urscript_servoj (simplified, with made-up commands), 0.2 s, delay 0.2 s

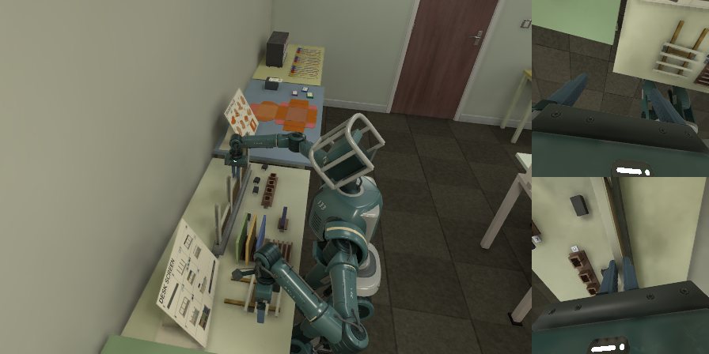R joints 88 52 -94 61 -89 85 -82, 553 -440 189, 0 0 -100, 100 0 0, 11. L joints 107 98 -77 125 106 -115 30, 269 420 353, 0 0 -100, 0 -100 0, 110. Torso joints 374. Base. Camera 200 1132 1342, 10 -81 -58, -99 -16 5
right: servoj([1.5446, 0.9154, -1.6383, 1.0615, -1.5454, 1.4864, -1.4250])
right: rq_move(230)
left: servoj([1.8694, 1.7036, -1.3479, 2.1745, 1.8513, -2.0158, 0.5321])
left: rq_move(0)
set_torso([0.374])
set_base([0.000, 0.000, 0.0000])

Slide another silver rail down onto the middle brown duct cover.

right: servoj([1.4555, 0.8885, -1.6872, 1.0178, -1.5284, 1.3562, -1.4418])
right: rq_move(255)
left: servoj([1.8692, 1.7045, -1.3482, 2.1750, 1.8510, -2.0155, 0.5315])
